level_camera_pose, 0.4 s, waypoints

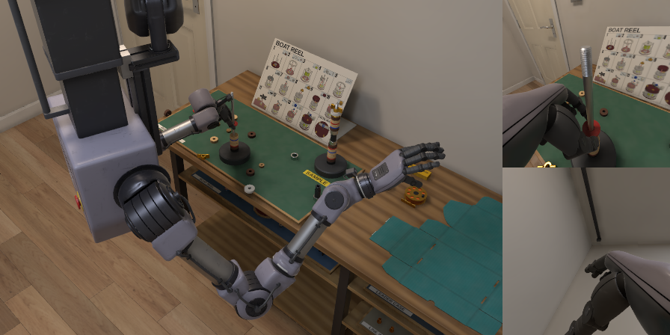R 408 874 1000, 98 18 8, 19 -98 0, 96, tips 15 -12 123, 26 105 124, 5 106 125, -16 106 122, -40 102 103. L -90 1204 1632, 49 87 2, 18 -8 -98, 15, tips 16 -25 124, 22 -65 126, 5 -45 63, -12 -43 56, -28 -40 51. Base. Camera 1369, -1 66 75, 100 1 0
R602718500598518508519402500096t500500500i500500500m500500500r500500500l500500500 L478801658549587502518492402015t500500500i500500500m500500500r500500500l500500500 B500500500

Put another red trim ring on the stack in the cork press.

L478811658549587502518493402000t501493498i499507498m500500501r500500501l500500501
